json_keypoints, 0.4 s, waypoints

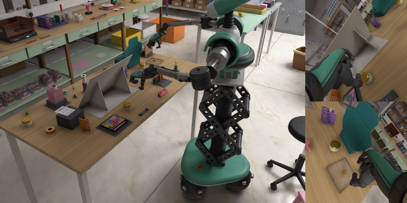R 619 -424 120, -1 0 -100, 95 31 -1, 21, tips 16 22 106, 17 72 108, 6 43 74, -10 40 67, -21 39 60. L 513 288 156, 31 4 -95, -85 46 -26, 32, tips 16 -15 108, 15 -80 109, 6 -44 74, -10 -40 66, -22 -39 59. Base. Camera -55 1709 1004, 26 -81 -53, -95 -30 0
{"right": {"points": [620.2, -423.9, 240.3, 599.9, -430.4, 120.4, 638.7, -417.8, 120.1], "thumb": [16.4, 21.9, 106.3], "index": [16.7, 72.1, 107.8], "middle": [6.5, 43.3, 73.9], "ring": [-9.9, 40.2, 66.5], "little": [-20.9, 38.9, 59.8]}, "left": {"points": [475.5, 283.1, 269.4, 491.2, 299.6, 148.8, 535.0, 275.7, 162.3], "thumb": [15.8, -14.9, 108.1], "index": [15.4, -79.7, 109.3], "middle": [6.5, -43.6, 73.9], "ring": [-9.7, -40.0, 66.1], "little": [-21.6, -38.7, 59.4]}, "base": [0.0, 0.0, 0.000]}

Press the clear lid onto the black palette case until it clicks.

{"right": {"points": [619.5, -424.4, 159.4, 599.1, -431.0, 39.6, 638.2, -418.3, 39.3], "thumb": [16.4, 21.8, 106.3], "index": [16.7, 72.6, 107.6], "middle": [6.5, 43.3, 74.0], "ring": [-10.0, 41.0, 66.1], "little": [-20.7, 38.9, 59.9]}, "left": {"points": [472.9, 273.0, 264.6, 489.9, 289.5, 144.1, 534.0, 264.9, 158.4], "thumb": [15.7, -14.8, 108.1], "index": [15.3, -79.2, 109.7], "middle": [6.5, -43.5, 73.9], "ring": [-9.7, -39.8, 65.7], "little": [-21.4, -38.7, 59.5]}}
